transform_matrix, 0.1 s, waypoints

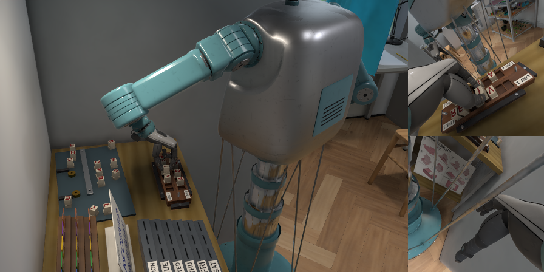R 161 -151 -5, -11 -10 -99, 76 63 -15, 96, tips 15 -12 123, 21 106 124, 4 106 125. L 230 279 68, -18 9 -98, 47 88 -1, 6, tips 15 -31 124, 15 -60 125, 7 -44 63. Base. Camera -578 987 869, 57 -63 -53, -71 -70 7
right matrix: -0.640 0.760 -0.113 0.161 0.768 0.633 -0.098 -0.151 -0.003 -0.149 -0.989 -0.005; gripper: 0.096; thumb: 0.015 -0.012 0.123; index: 0.021 0.106 0.124; middle: 0.004 0.106 0.125
left matrix: -0.863 0.474 -0.176 0.230 0.466 0.881 0.088 0.279 0.197 -0.006 -0.980 0.068; gripper: 0.006; thumb: 0.015 -0.031 0.124; index: 0.015 -0.060 0.125; middle: 0.007 -0.044 0.063
base: 0.000 0.000 0.000

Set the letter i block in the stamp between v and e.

right matrix: -0.636 0.763 -0.117 0.161 0.772 0.628 -0.098 -0.150 -0.001 -0.153 -0.988 -0.005
left matrix: -0.852 0.494 -0.171 0.231 0.484 0.869 0.101 0.279 0.199 0.003 -0.980 0.061; gripper: 0.000; thumb: 0.016 -0.046 0.120; index: 0.018 -0.045 0.120
